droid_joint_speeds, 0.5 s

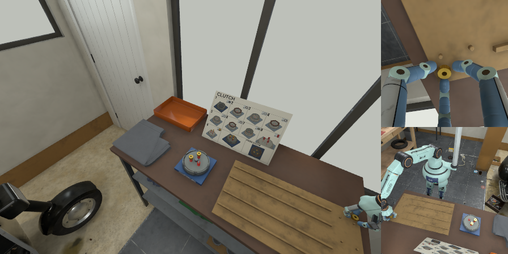R joints 18 65 61 2 50 -66, 616 -201 24, 1 0 -100, 68 73 1, 31, tips 0 -24 147, 20 12 147, -20 12 147. Torso joints 321. Base. Camera 36 256 776, 59 40 -70, 56 -83 0

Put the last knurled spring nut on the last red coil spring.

[0.00, 0.00, 0.00, 0.00, 0.00, 0.00, 0.97, 0.000, 0.011, -0.001, -0.018, -0.011, 0.000, 0.019, -0.011, 0.000, 0.000, 0.000, 0.000, 0.000]
